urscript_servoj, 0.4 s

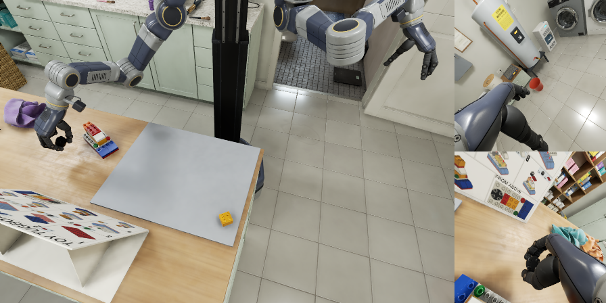R joints 72 44 -45 86 20 -85 14, 460 -545 68, -9 -3 -100, 79 -62 -6, 19, tips 15 30 124, 24 64 125, 7 64 125, -10 40 66, -21 39 60. L joints 22 99 73 106 -67 -95 -73, 242 589 261, 0 0 -100, -62 -78 -1, 96, tips 15 12 123, 21 -106 124, 4 -106 125, -13 -107 122, -28 -104 102. Torso joints 589. Base. Camera 1008 10 702, -65 0 -76, -3 100 2
servoj([1.2538, 0.7758, -0.7916, 1.5039, 0.3484, -1.4832, 0.2501]) # right
rq_move(204) # right
set_thumb([0.015, 0.030, 0.124]) # right
set_index([0.024, 0.064, 0.125]) # right
set_middle([0.007, 0.064, 0.125]) # right
set_ring([-0.010, 0.040, 0.066]) # right
set_little([-0.021, 0.039, 0.060]) # right
servoj([0.3770, 1.7326, 1.2679, 1.8581, -1.1751, -1.6556, -1.2825]) # left
rq_move(0) # left
set_thumb([0.015, 0.012, 0.123]) # left
set_index([0.021, -0.106, 0.124]) # left
set_middle([0.004, -0.106, 0.125]) # left
set_ring([-0.013, -0.107, 0.122]) # left
set_little([-0.028, -0.104, 0.102]) # left
set_torso([0.589])
set_base([0.000, 0.000, 0.0000])

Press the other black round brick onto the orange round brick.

servoj([1.1690, 0.8291, -0.7634, 1.3203, 0.4000, -1.4561, 0.2569]) # right
set_little([-0.021, 0.039, 0.059]) # right
servoj([0.3776, 1.7329, 1.2679, 1.8587, -1.1751, -1.6561, -1.2835]) # left
